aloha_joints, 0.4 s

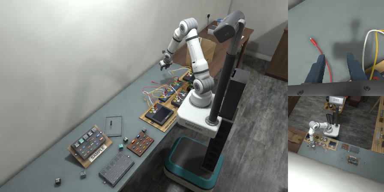R joints 31 30 123 -26 3 -152, 508 -278 178, 34 -23 -91, -55 -83 1, 38. Torso joints 599. Base. Camera -178 1125 1279, 40 -61 -68, -85 -52 -4
[0.546, 0.531, 2.143, -0.459, 0.052, -2.650, 0.35, 0.599, 0.000, 0.000, 0.000]

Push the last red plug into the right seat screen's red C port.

[0.530, 0.617, 2.118, -0.696, -0.128, -2.664, 0.35, 0.599, 0.000, 0.000, 0.000]
